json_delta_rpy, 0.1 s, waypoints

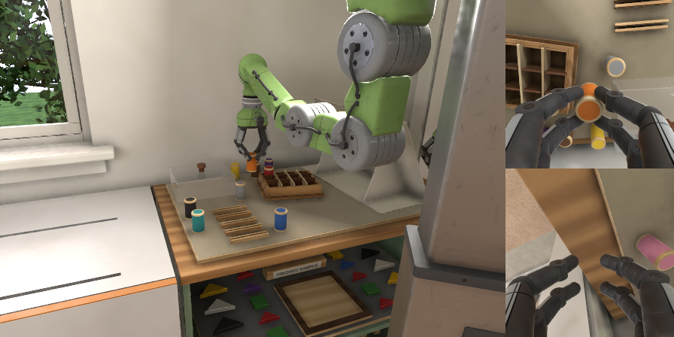R 708 -53 81, 22 20 -96, -27 95 14, 24, tips 18 -20 147, 18 20 147, -18 20 147, -18 -20 147. L 424 525 144, -1 0 -100, -53 85 1, 11, tips 19 12 146, 18 -15 146, -18 -13 146, -18 12 146. Base. Camera -588 233 494, 90 26 -35, 28 -96 1

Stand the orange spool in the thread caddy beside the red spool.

{"right": {"position": {"x": 0.1, "y": 0.0, "z": 0.7}, "rotation": {"roll": 0.1, "pitch": 0.7, "yaw": -0.1}, "thumb": {"thumb_x": 0.0, "thumb_y": -0.5, "thumb_z": -0.5}, "index": {"index_x": 0.0, "index_y": 0.3, "index_z": 0.1}, "middle": {"middle_x": 0.0, "middle_y": 0.3, "middle_z": 0.1}, "ring": {"ring_x": 0.0, "ring_y": -0.3, "ring_z": 0.1}}, "left": {"position": {"x": 42.2, "y": -36.2, "z": 4.8}, "rotation": {"roll": -0.4, "pitch": -0.6, "yaw": -3.0}, "grip": 0.00, "thumb": {"thumb_x": -0.3, "thumb_y": -3.6, "thumb_z": -1.2}, "index": {"index_x": 0.0, "index_y": 3.6, "index_z": -1.8}, "middle": {"middle_x": 0.0, "middle_y": 5.3, "middle_z": -1.9}, "ring": {"ring_x": 0.0, "ring_y": -4.0, "ring_z": -2.0}}, "base": {"forward": -0.4, "left": -0.4, "turn_left": 0.0}}
